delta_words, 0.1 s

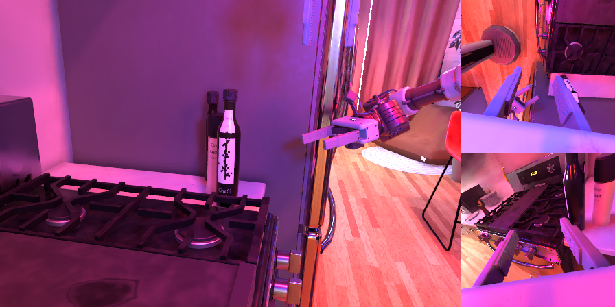R 205 215 800, -90 20 -39, -37 11 92, 75. L 152 -2 589, 0 100 0, -93 0 38, 53. Camera 405, 1 30 95, 100 -4 0

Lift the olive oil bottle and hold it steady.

R left 28 down 14 away 1 tipnear 1 cw 9 tipleft 5 L near 1 tipaway 0
